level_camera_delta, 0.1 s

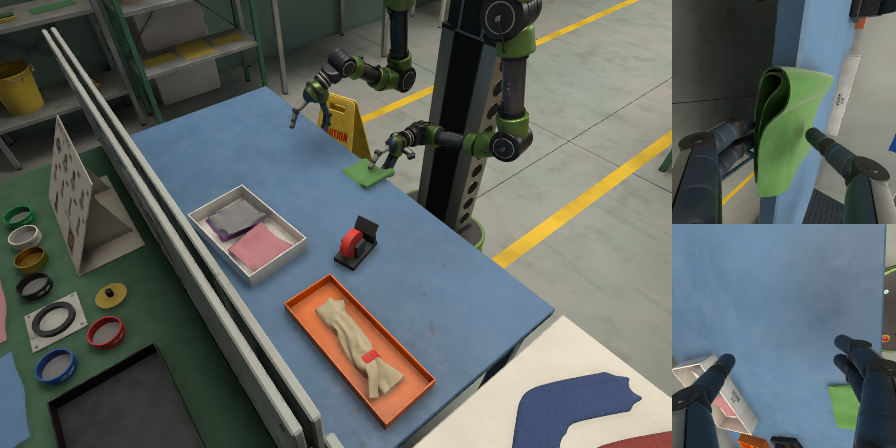R -120 822 1278, -27 94 -21, 85 34 41, 109, tips 0 -64 146, 12 62 147, -12 63 147. L 108 948 1175, -67 50 -56, -38 -87 -32, 48, tips 0 32 145, 12 -32 146, -12 -32 146. Base. Camera 944, -2 72 69, 100 3 0

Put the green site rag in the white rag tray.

R500500500500500500501i500500500m500500500 L504496503500500500492t500497501i500505500m500504500
